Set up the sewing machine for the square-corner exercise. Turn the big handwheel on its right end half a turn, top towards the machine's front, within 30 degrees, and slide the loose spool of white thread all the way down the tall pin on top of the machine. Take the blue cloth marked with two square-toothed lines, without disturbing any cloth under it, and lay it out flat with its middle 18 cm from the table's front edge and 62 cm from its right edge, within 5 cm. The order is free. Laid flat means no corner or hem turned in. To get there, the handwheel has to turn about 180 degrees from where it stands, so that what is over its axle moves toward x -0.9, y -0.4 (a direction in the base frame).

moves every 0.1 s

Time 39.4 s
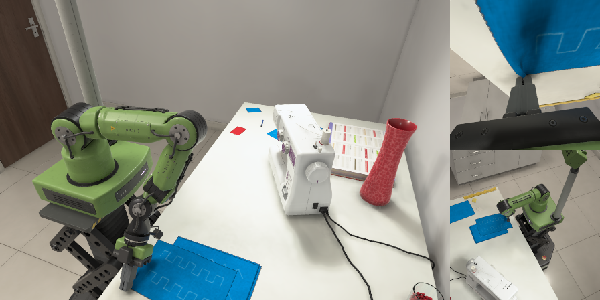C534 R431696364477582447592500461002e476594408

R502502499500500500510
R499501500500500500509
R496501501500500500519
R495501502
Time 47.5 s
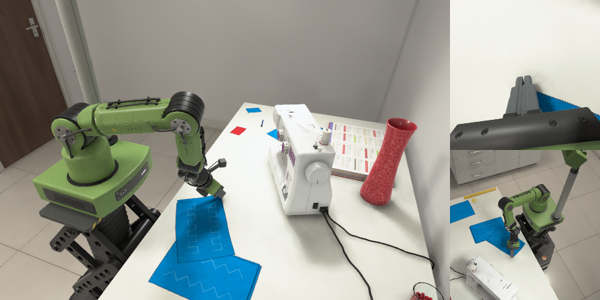C534 R499693457544582537563501422001e475584413

R526500513499506500500
R523502511499505500500
R518503509500504499500
R510505504
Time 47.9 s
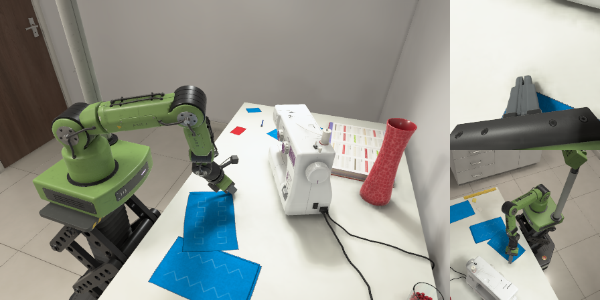C534 R510694462547582533557500418001e477585422

R503505501500501500500
R499503500
hold
hold
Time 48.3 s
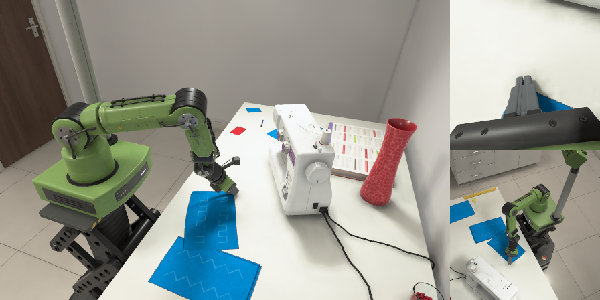C534 R511696462547582532556500417001e477586422

hold
R499499500
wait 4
R499499499500500500528
hold
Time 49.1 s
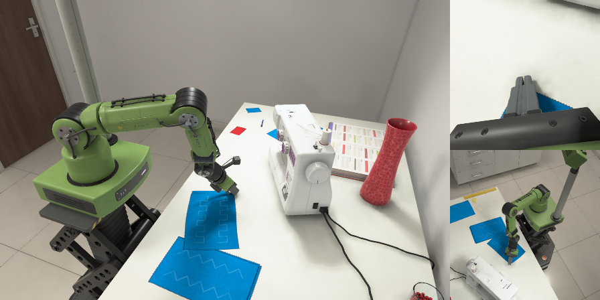C534 R511696462547582532556500417001e477586423

hold
hold
hold
hold
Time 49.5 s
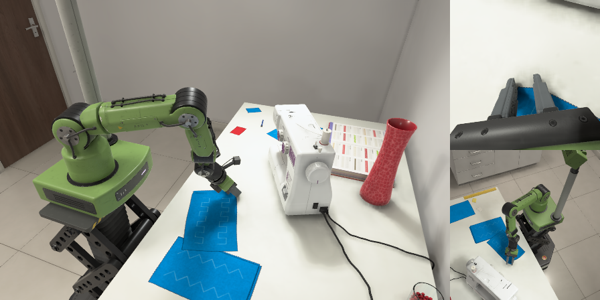C534 R511696462547582532556500417029e477586422

R499497500
R498491499
R498483499
R498472499
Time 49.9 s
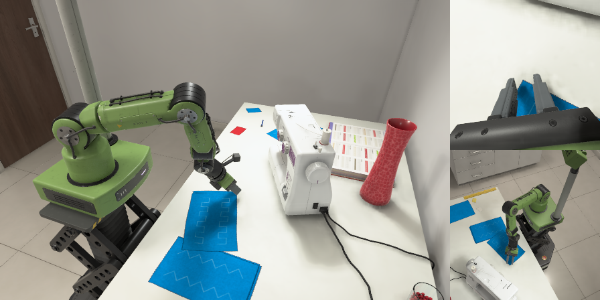C534 R511691462547582532556500417029e476583422

R497464499
R496458498
R496456497
R496459497
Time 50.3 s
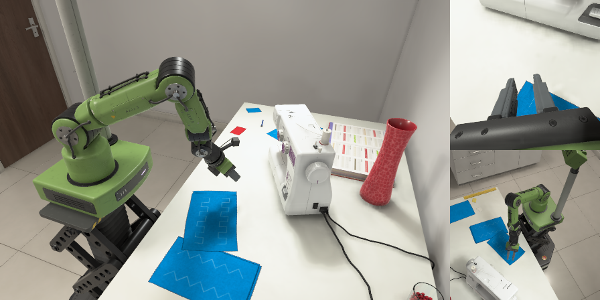C534 R509673461547582532556500417029e470566422

R497466498
R497475498
R498483499
R498491500
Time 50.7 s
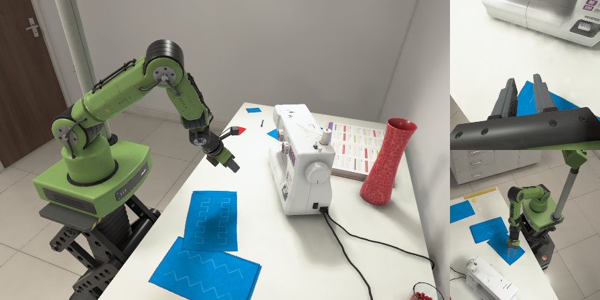C534 R509664461547582532556500417029e465556422

hold
hold
hold
hold
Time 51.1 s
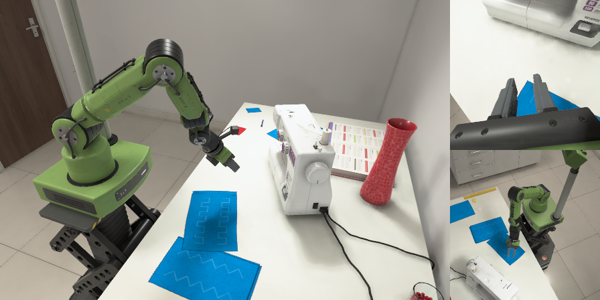C534 R509664461547582532556500417029e464556422

hold
hold
hold
hold
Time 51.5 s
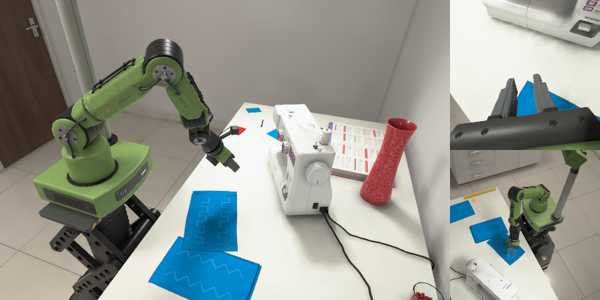C534 R509664461547582532556500417029e464556422

done
